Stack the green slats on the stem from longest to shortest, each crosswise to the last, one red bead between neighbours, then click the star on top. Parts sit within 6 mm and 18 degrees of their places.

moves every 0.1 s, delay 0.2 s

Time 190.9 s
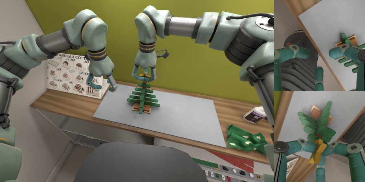C546 R510588352499600499478499403006t500485632i506507629m494507630e570528315 L467588340500600500521500598042t500529632i525486632m475485632e403547319

hold
R501511498t500513493
R501510498499500500500
hold
hold
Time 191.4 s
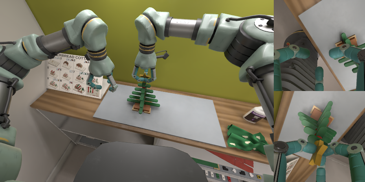C546 R510589353499600500478500403007t500486629i506508630m494508630e570529316 L467588340500600500521500598042t500529632i525486632m475485632e403547319

R501505497
R501501497
R501499497
R501497497
hold
R501497497t500513493
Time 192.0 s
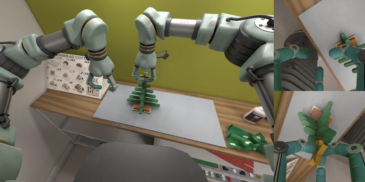C546 R510589353499600499478499403007t500486630i505508630m494508630e570528315 L467588340500600500521500598042t500529632i525486632m475485632e403547319

hold
hold
R501498499
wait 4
R501497498
hold
hold
R501498499t500507496i494494494m507494494
R501499499t500500499i499500500m501500500
Rt500498500i501501500m499501500
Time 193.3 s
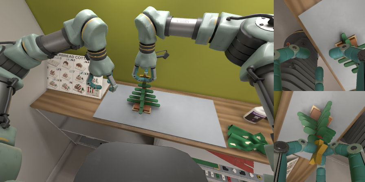C546 R510588352499600499478499403006t500486631i505508630m494508631e570528315 L467588339500600500521500598042t500529632i525486632m475485632e403547319

Rt500497500i503502500m497502500
Rt500496500i503502500m497502500
R501498498t500492500i509504500m491504500
R501492498t500486501i515506501m485506501
R501484498t500491501i514504501m486504501
R502470498i510503501
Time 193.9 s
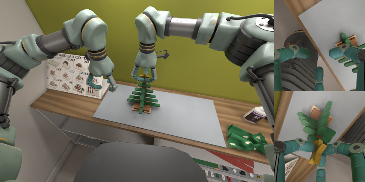C546 R510588352499600499478499403017t500480631i510511631m490510631e570528315 L467588339500600500521500598042t500529632i525486632m475485632e403547319

R506461495i505501501
R522469485501500500500
R541486475501500499500
R557506467m499500500
R563519465
